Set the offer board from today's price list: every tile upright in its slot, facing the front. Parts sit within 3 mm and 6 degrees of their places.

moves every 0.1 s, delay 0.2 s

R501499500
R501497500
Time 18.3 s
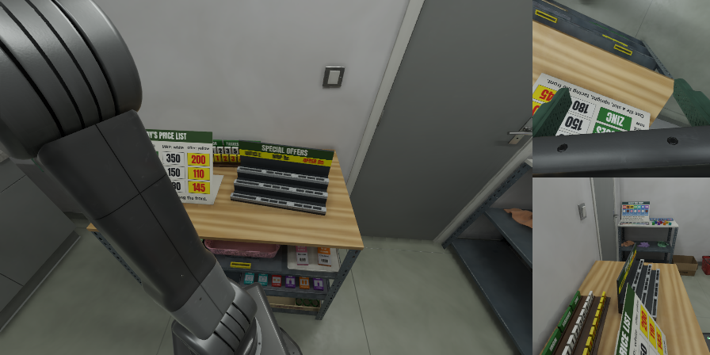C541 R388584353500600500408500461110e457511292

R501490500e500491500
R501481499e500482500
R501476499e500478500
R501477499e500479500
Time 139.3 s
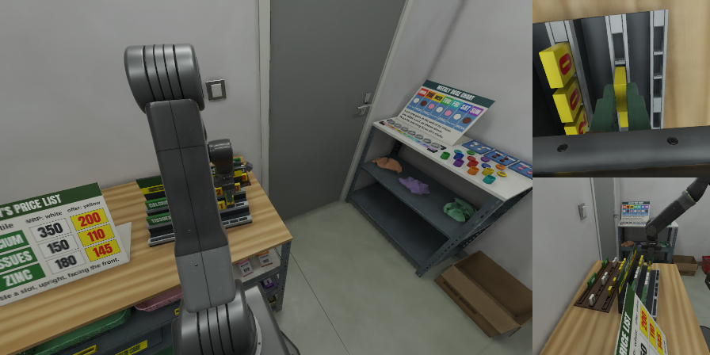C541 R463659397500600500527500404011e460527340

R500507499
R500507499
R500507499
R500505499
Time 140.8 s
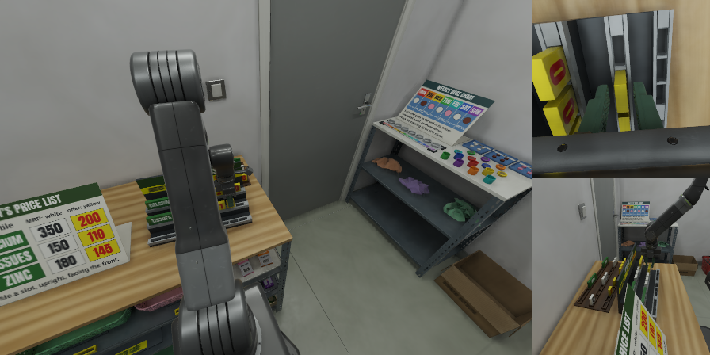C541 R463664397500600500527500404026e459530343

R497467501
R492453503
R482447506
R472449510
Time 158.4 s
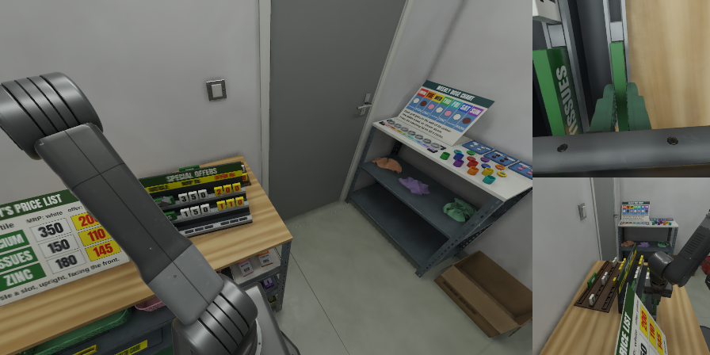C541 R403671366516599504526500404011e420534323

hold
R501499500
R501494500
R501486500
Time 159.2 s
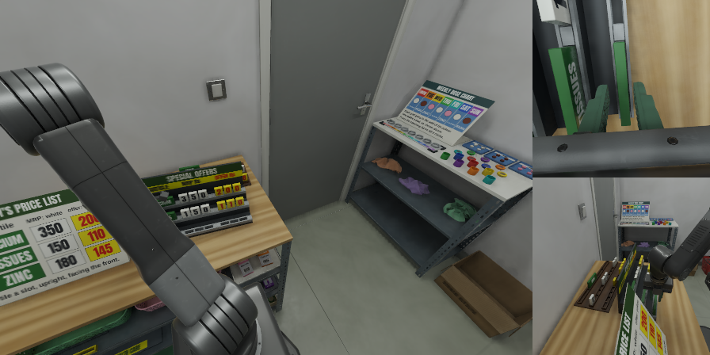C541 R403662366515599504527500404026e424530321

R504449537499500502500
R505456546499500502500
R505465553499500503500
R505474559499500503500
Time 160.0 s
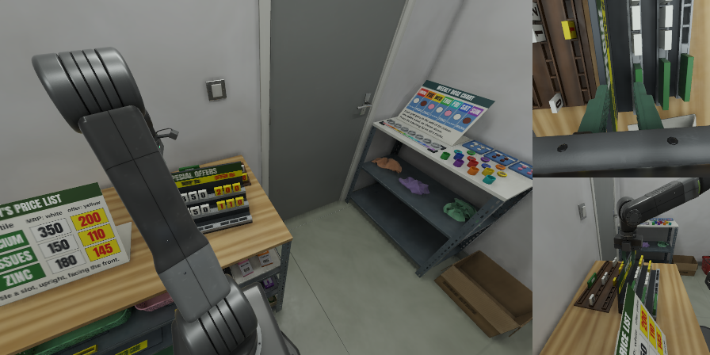C541 R407629406507600502527500404026e438527328

R506518559500500503500
R506532553500500503500
R504544543500500503500
R503553532
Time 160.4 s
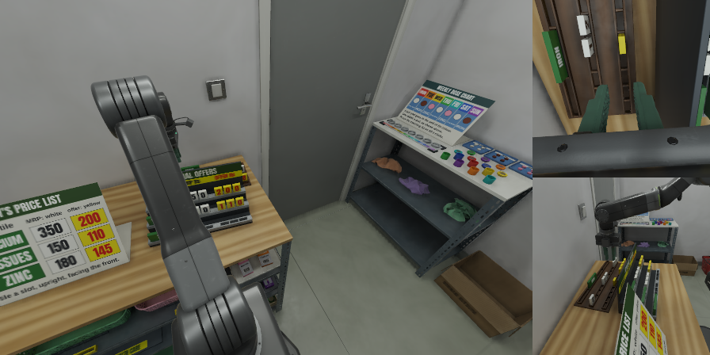C541 R410635433503600500527499404026e436541348

R502552521501500502500
R501546511
R500535504
R499523500
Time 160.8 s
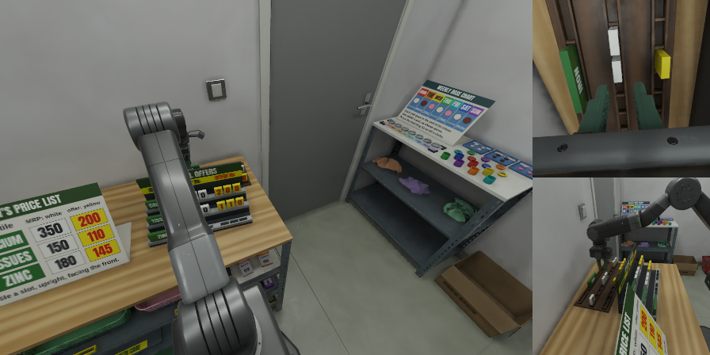C541 R411657446500600499527499404026e434560363

R500512499
hold
hold
hold
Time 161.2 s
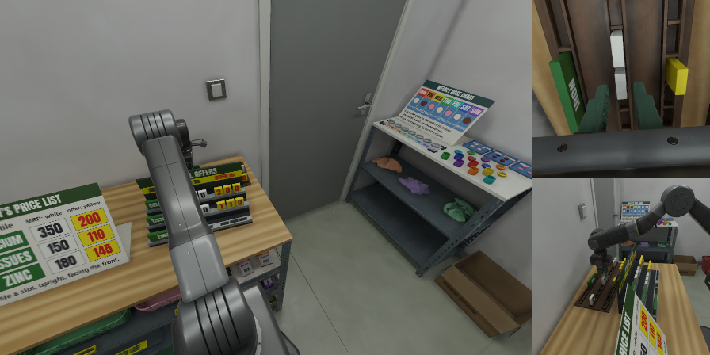C541 R411666447500600500527500404026e433566366

hold
hold
R500499499
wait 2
R500506499
R500513499
R500515499
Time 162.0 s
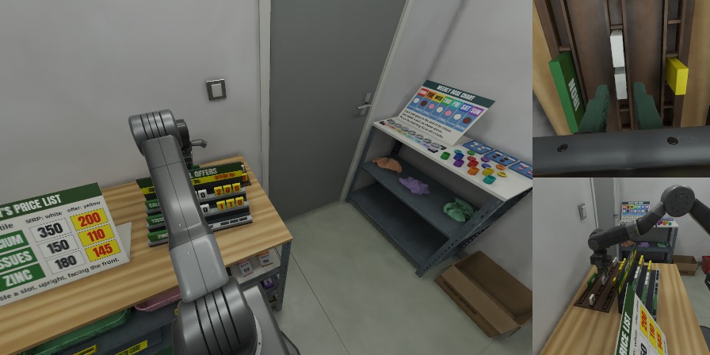C541 R411666447500600500527500404026e432566366

R500511499500500500474
R500506499
hold
hold
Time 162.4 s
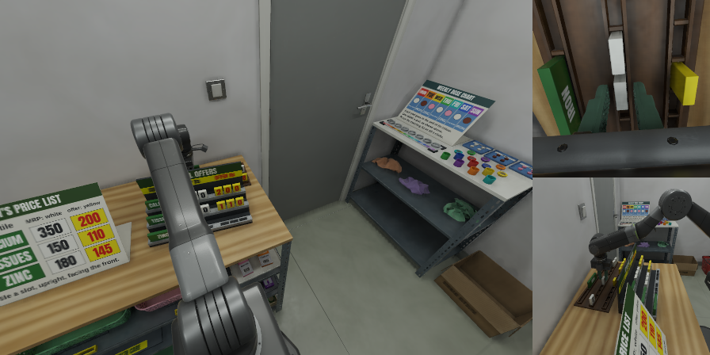C541 R411672447500600500527500404026e432569368

hold
hold
R501499499
hold
R501497499
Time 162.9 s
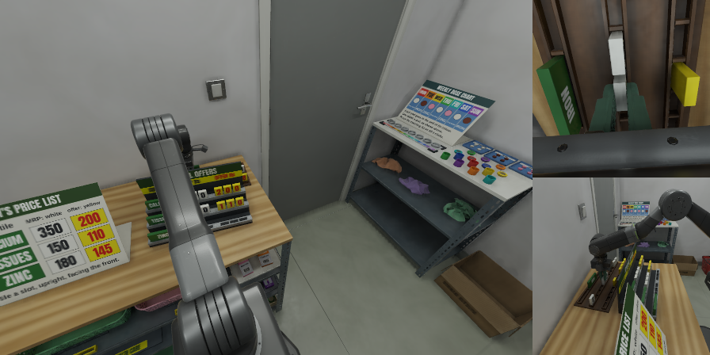C541 R411672447500600500527500404011e432569368

R500490499
R500481499
R500465499
R501450497
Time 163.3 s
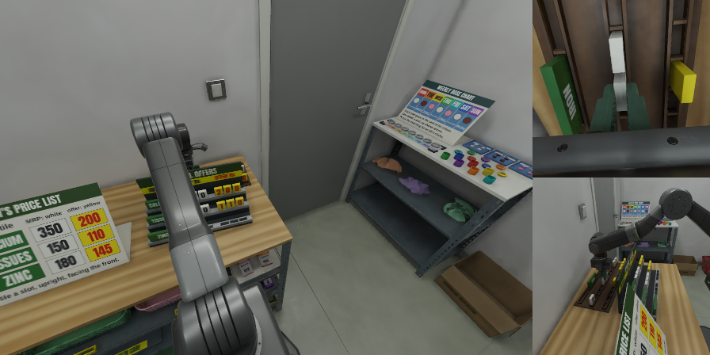C541 R411669447500600500527500404011e432568367

R502441491
R504440484
R506442474
R507447464
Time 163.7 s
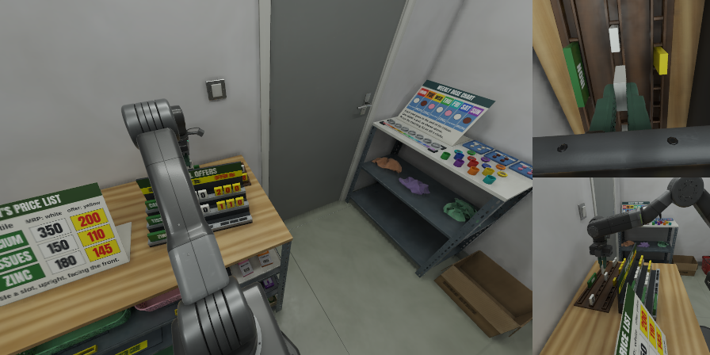C541 R411644443500600500527501404011e435553359

R509455455
R510464449
R511475444
R512485439
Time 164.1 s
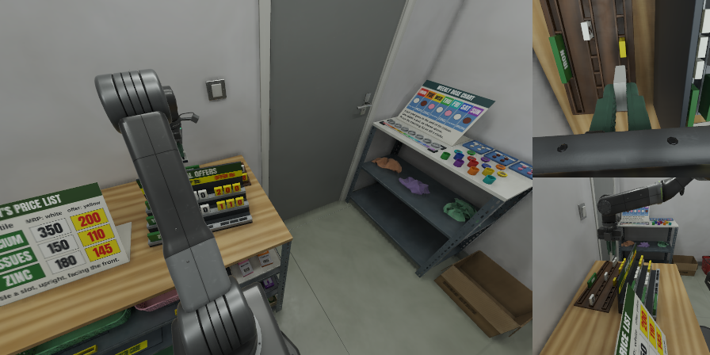C541 R414626428500600501527501404011e440538346

R513498438
R512509438
R511520442499501500500
R511530446
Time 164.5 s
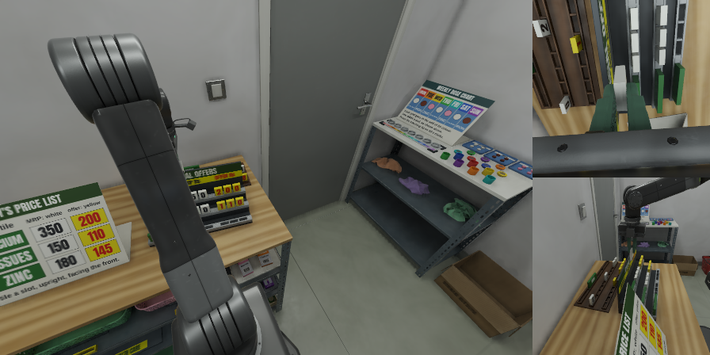C541 R419622402500600501527501404011e447522326

R510540453
R508547460
R506553470
R504554479
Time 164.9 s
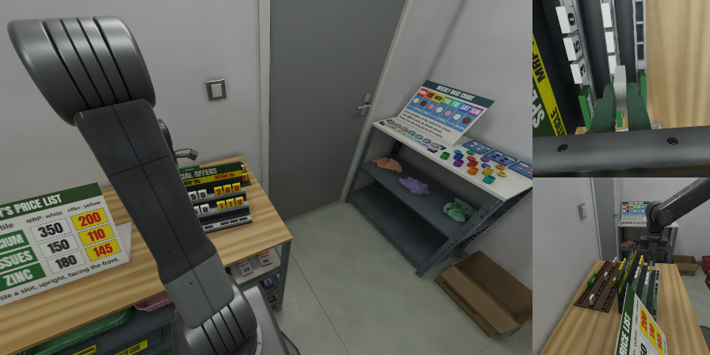C541 R422637380500600500527500404011e450517315

R503548489
R502539495
R501527498
R501516499
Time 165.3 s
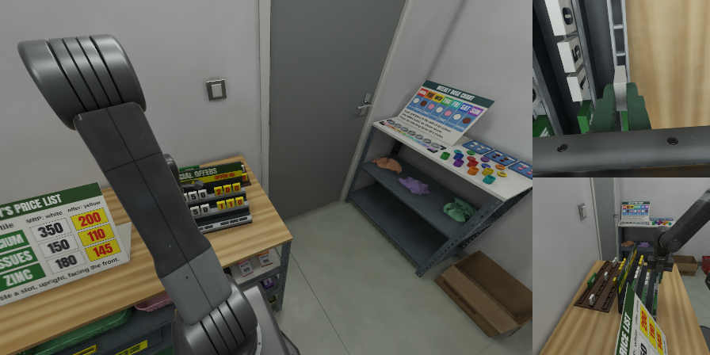C541 R424659372500600500527500404011e442522322

R501506499
hold
hold
hold
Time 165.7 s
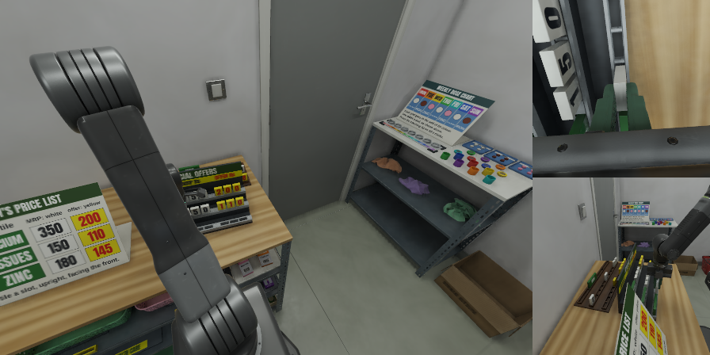C541 R424665371500600500527500404011e438526328

R500501500
R500503500
R500504499
R500505499
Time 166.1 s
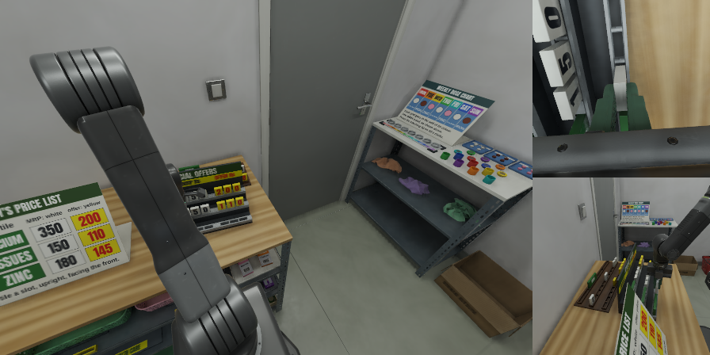C541 R424666372500600500527500404011e437527328

R501507499
R501508499
R501507499
R501506499
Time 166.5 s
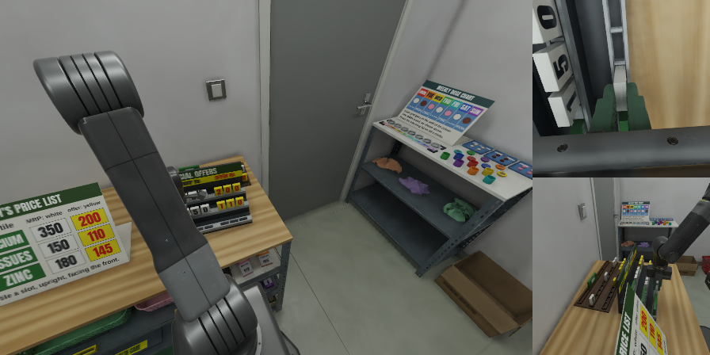C541 R424669371500600500527500404011e436528330

hold
hold
hold
R500500499500500500515
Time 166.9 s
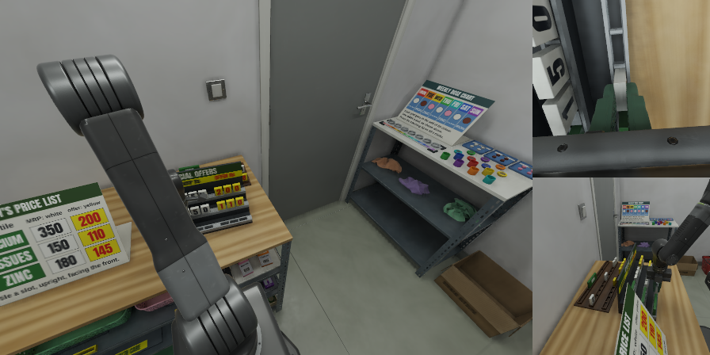C541 R424671371500600500527500404011e435530331

hold
hold
hold
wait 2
R501495500
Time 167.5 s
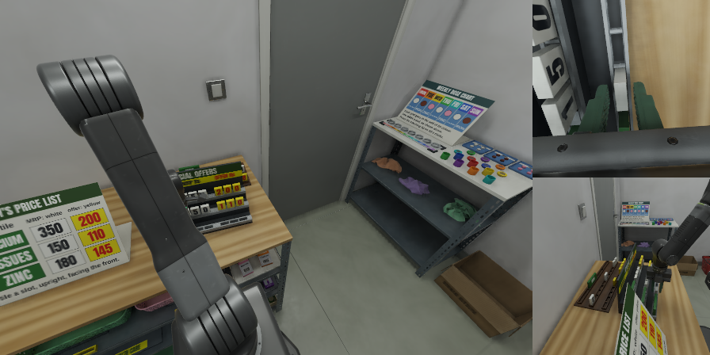C541 R423671371500600500527500404026e435530331

R501487500
R502474501
R503460503
R506450510
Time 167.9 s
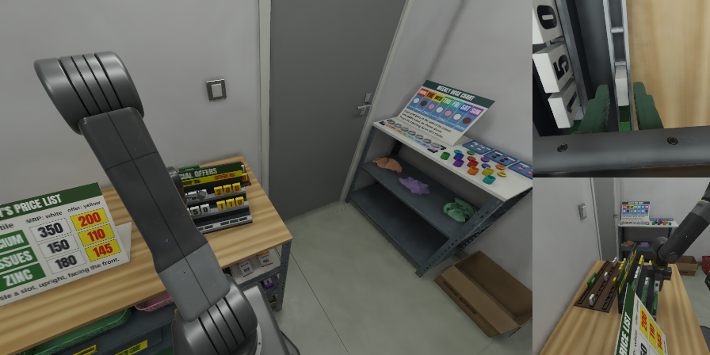C541 R424665372500600500527500404026e438526328

R510447519
R514450528
R517455537
R520463544
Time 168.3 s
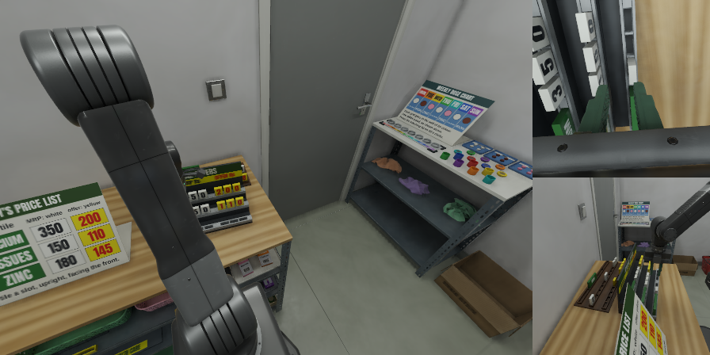C541 R428643380499600500527500404026e450518319

R523472548
R525481552
R526489554
R526495555
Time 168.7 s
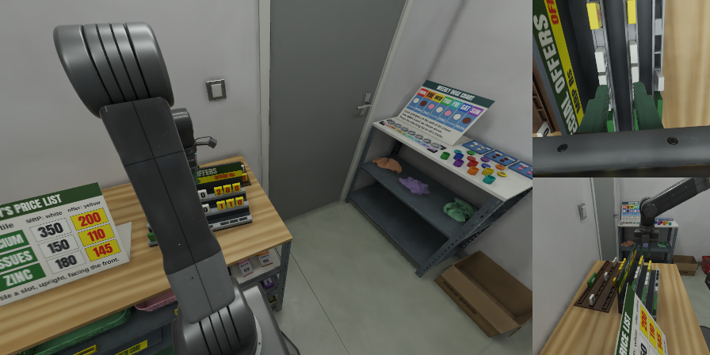C541 R436631398499600500527500404026e454519322

R526498555
R526501554
R526503554
R526508553
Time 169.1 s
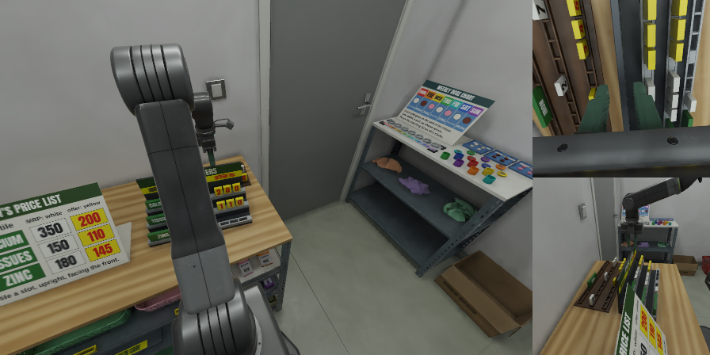C541 R450629425500600499527499404026e457530342

R525516552501499500500
R523525548
R520534544
R517541537
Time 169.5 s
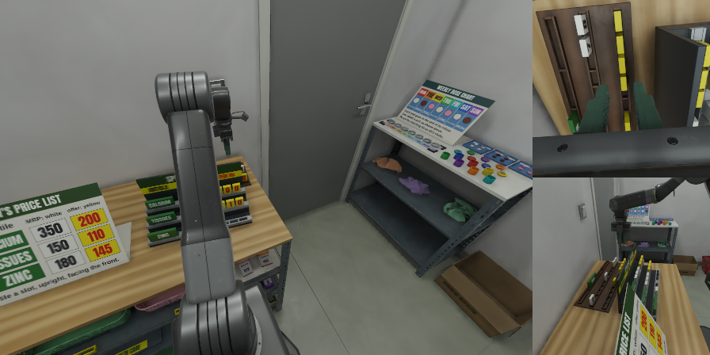C541 R461636448499600499528499404026e460546361

R513547529
R509546519
R505541510
R501530504
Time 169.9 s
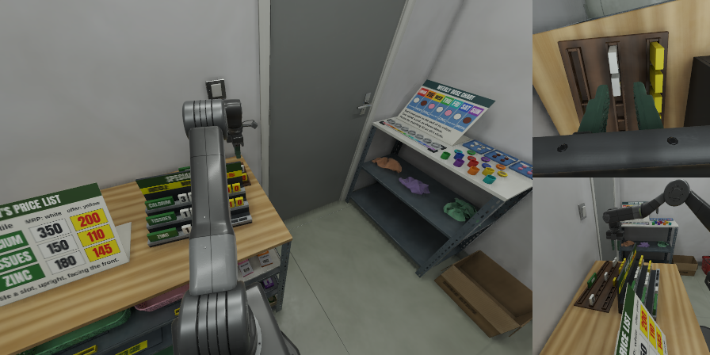C541 R467653461499600499528499404026e462561372

R499519501
R499510499
hold
hold
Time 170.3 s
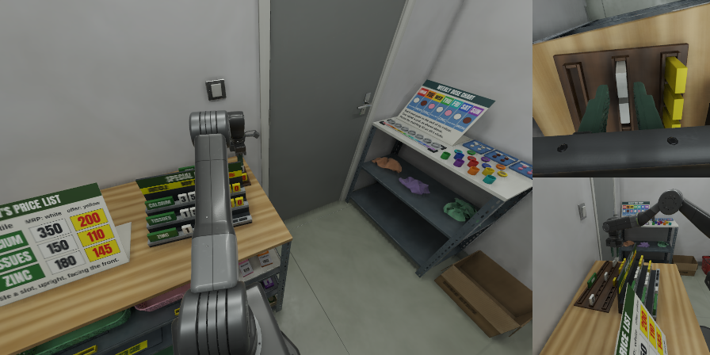C541 R468665463500600500528500404026e463570378

hold
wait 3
R499499498
hold
R499499499
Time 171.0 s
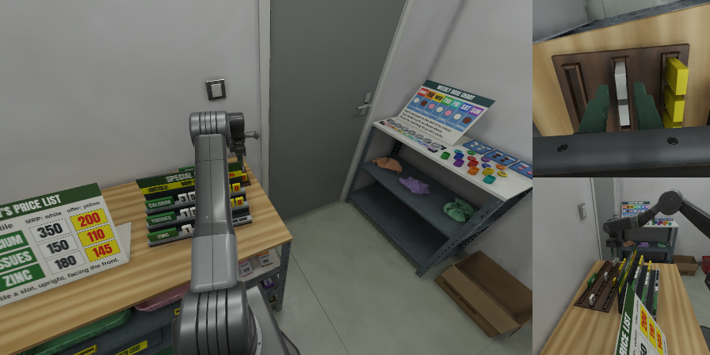C541 R468666463500600500528500404026e462570378

hold
R500500499
R500506499
R500512499
R500514498
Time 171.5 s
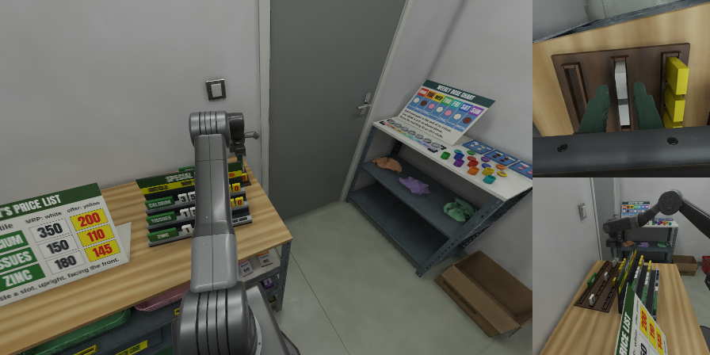C541 R468666463500600500528500404026e462571378

R500510498500500500474
R500505499
R499501499
hold
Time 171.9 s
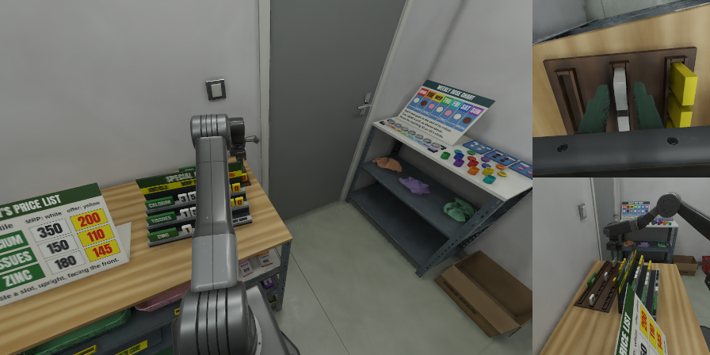C541 R468672463500600500528500404026e462573379

hold
R500499499
R500498499
R500490499
R500479499
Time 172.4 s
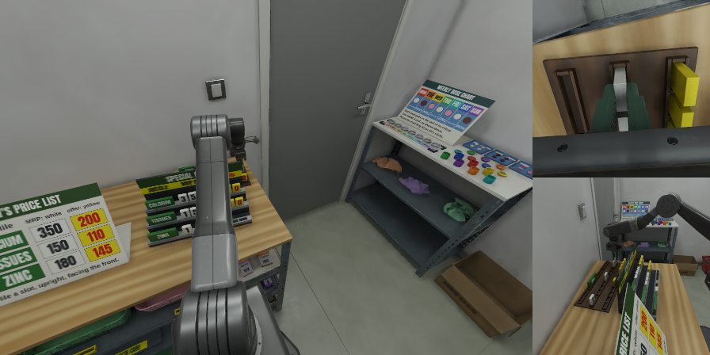C541 R468672463500600500528500404011e462574379

R500463498
R499448496
R496440490
R493439481
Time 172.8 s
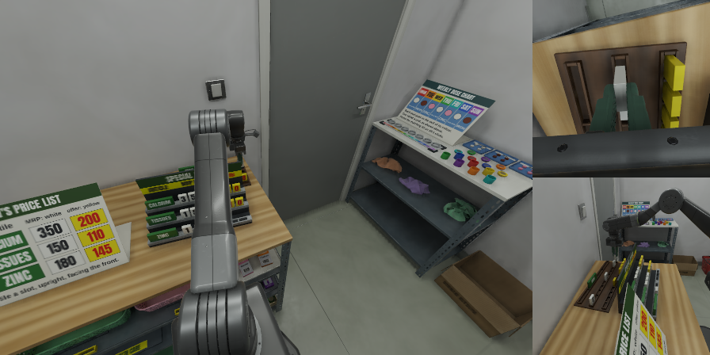C541 R468657463499600500528500404011e463566375

R489443471
R486448462
R483457454
R480465448
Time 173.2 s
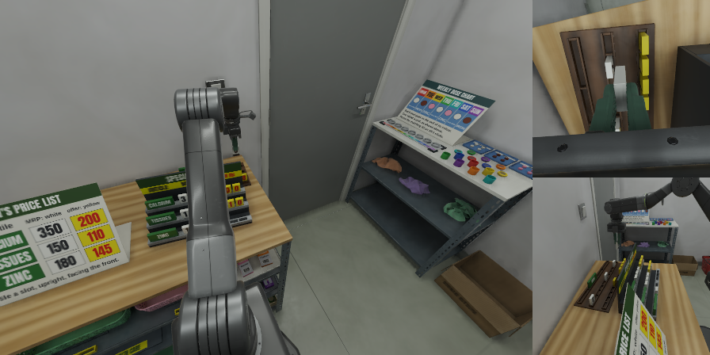C541 R464635454500600500528500404011e462552366

R478475444
R478484440
R477492438
R477498438500501500500
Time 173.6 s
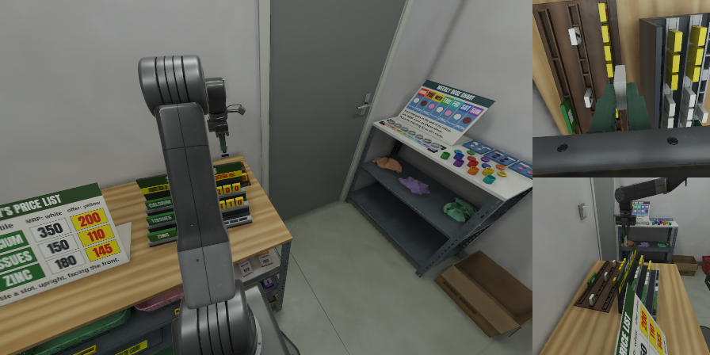C541 R455621431500600500528500404011e460532347

R477505439
R478511440
R479520443
R480529446499500500500
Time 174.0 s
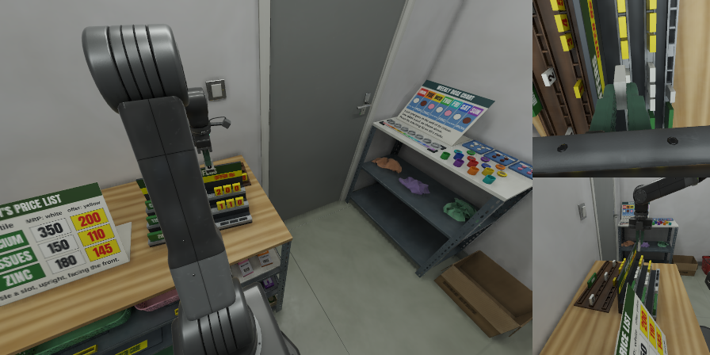C541 R445622405500600501527501404011e458520326

R483538452
R485545458
R488552468
R492555477
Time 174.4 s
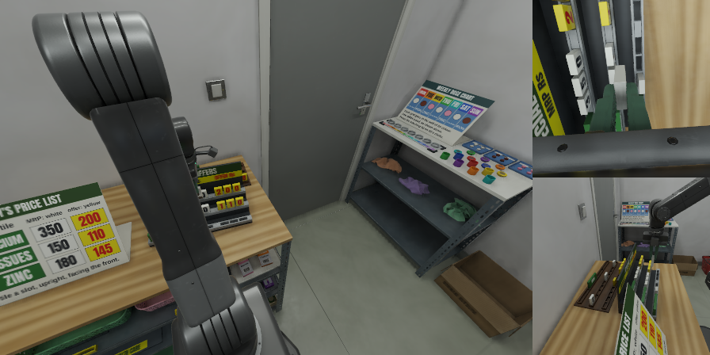C541 R436636383500600500527500404011e456516316

R496549487
R499540495
R500528498
R501516499
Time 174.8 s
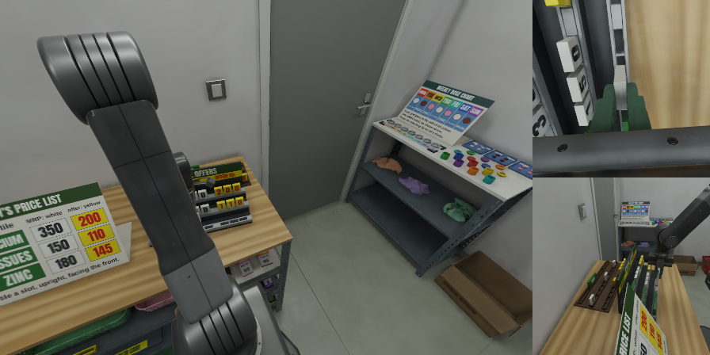C541 R433659374500600500527500404011e446522324

R501506499
hold
hold
hold
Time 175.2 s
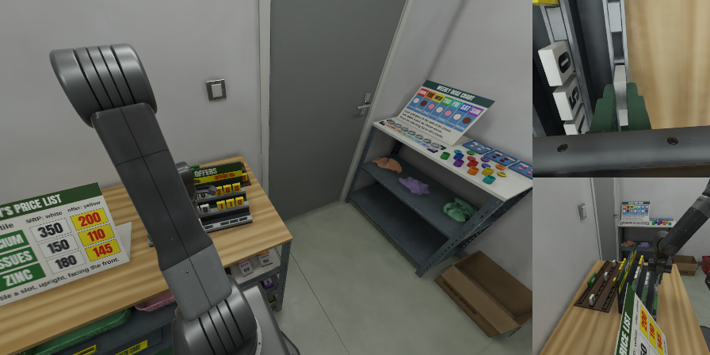C541 R433666374500600500527500404011e442526330

hold
hold
R501500500
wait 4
R500500499
R500502499500500499500
R500504500
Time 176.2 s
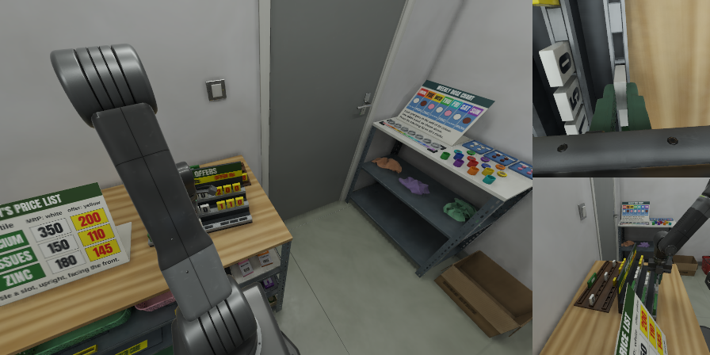C541 R433666374500600500527500404011e442526330

R500506500
R501508499
R501508499
R501507499
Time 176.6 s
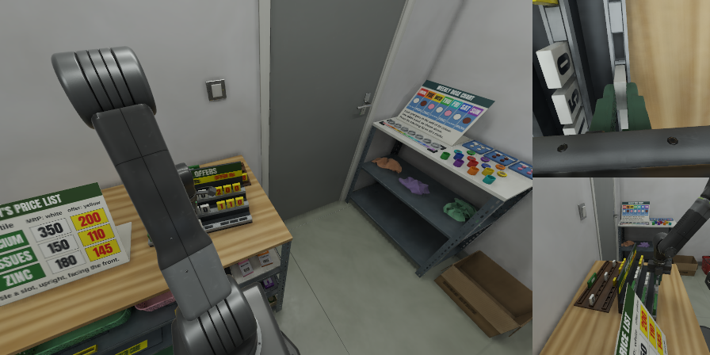C541 R433668374501600500527499404011e441527332

R501503499501500500500
hold
hold
hold
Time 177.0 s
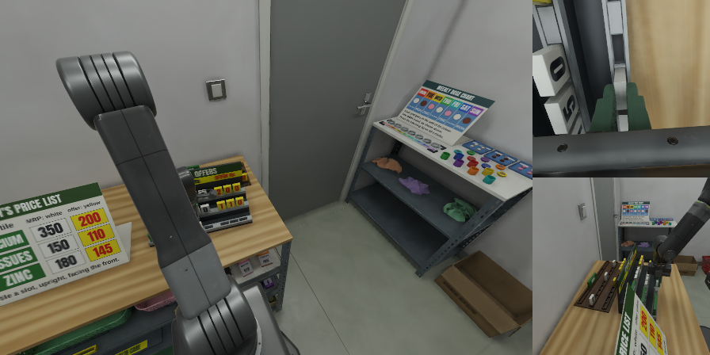C541 R433670374501600500527500404011e440529333

hold
R501500499
hold
hold
R501501499500500500515
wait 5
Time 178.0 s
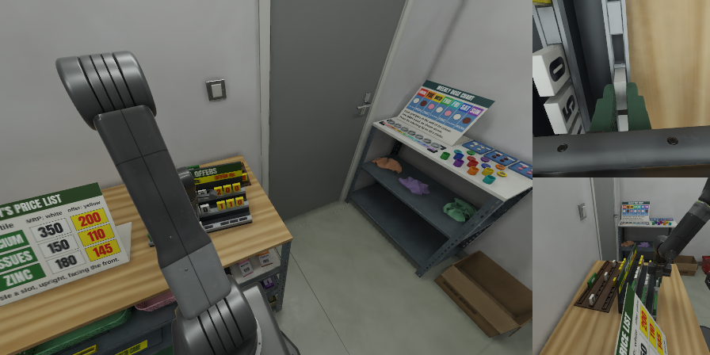C541 R433670374500600501527500404012e440529333

R501495499
R501488499
R499475500
R497460503
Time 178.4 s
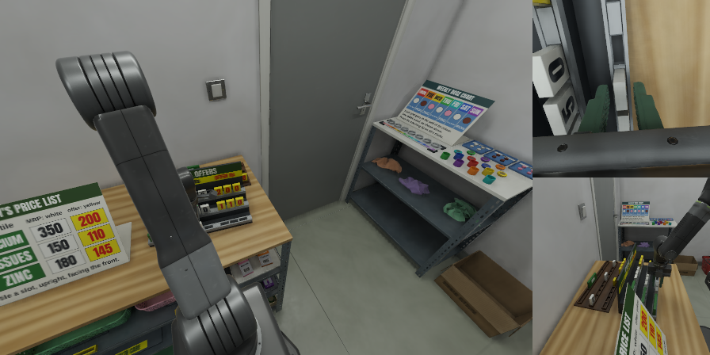C541 R433670374501600500527500404026e440528333

R492450508
R486448514
R478451521
R472456528
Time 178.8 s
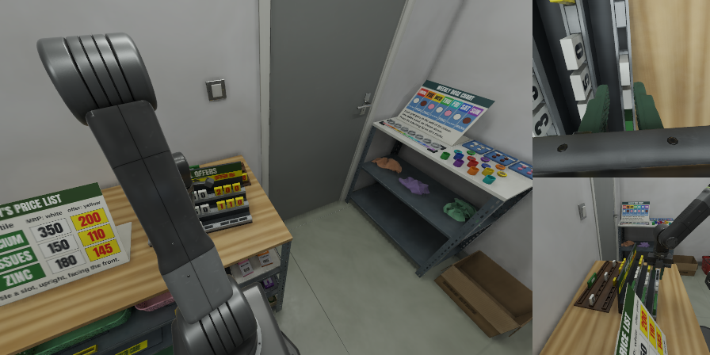C541 R431654376501600501527501404026e447521323

R466463533
R462472537
R460481540
R458490541
